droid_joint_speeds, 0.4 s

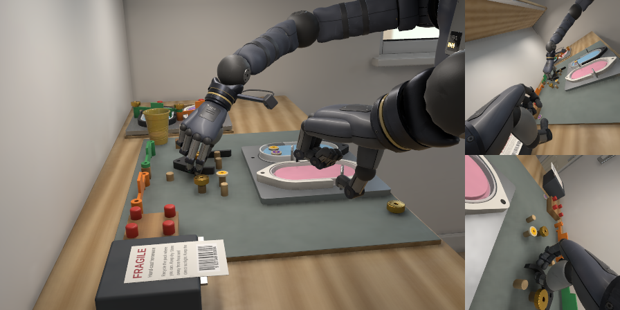R joints 80 19 -97 69 74 -36 -16, 680 -12 27, 32 -13 -94, 40 91 1, 12, tips 15 33 124, 23 61 125, 6 59 125, -10 40 66, -22 40 59. L joints 53 79 -56 87 141 -59 -74, 519 370 145, 19 -36 -91, -43 81 -40, 13, tips 17 -27 106, 18 -66 107, 6 -44 74, -10 -40 66, -21 -39 60. Torso joints 639. Base. Camera 682 869 360, -8 -94 -33, -99 10 -3

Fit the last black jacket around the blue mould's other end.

[0.00, 0.00, 0.00, -0.01, 0.01, 0.00, -0.01, 1.00, 0.000, 0.006, 0.000, 0.000, -0.008, 0.001, 0.000, -0.016, 0.000, 0.000, 0.000, 0.000, 0.000, 0.000, 0.000, 0.00, 0.00, 0.00, 0.00, 0.00, 0.00, 0.00, 0.86, 0.000, 0.000, 0.000, 0.000, 0.000, 0.000, 0.000, 0.000, 0.000, 0.000, 0.000, 0.000, 0.000, 0.000, 0.000, 0.000, 0.000, 0.000, 0.000]
